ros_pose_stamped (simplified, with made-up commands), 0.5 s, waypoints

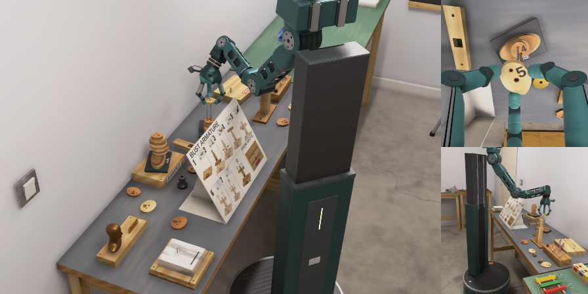R 524 164 168, 0 3 -100, 27 -96 -3, 41, tips 0 -29 151, 25 15 151, -25 14 151. Base. Camera -1429 841 1409, 76 -28 -58, -35 -94 0
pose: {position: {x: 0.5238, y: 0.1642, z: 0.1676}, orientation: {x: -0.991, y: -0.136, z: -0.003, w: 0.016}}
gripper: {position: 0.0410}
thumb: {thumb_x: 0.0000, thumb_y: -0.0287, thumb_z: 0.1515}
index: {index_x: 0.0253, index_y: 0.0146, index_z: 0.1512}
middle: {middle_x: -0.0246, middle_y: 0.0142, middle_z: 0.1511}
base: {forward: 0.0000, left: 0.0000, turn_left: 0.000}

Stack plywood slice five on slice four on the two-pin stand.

pose: {position: {x: 0.5299, y: 0.1577, z: 0.1616}, orientation: {x: -0.991, y: -0.132, z: -0.003, w: 0.012}}
gripper: {position: 0.0268}
thumb: {thumb_x: 0.0000, thumb_y: -0.0213, thumb_z: 0.1493}
index: {index_x: 0.0143, index_y: 0.0086, index_z: 0.1473}
middle: {middle_x: -0.0136, middle_y: 0.0122, middle_z: 0.1481}
base: {forward: 0.0002, left: 0.0000, turn_left: 0.000}
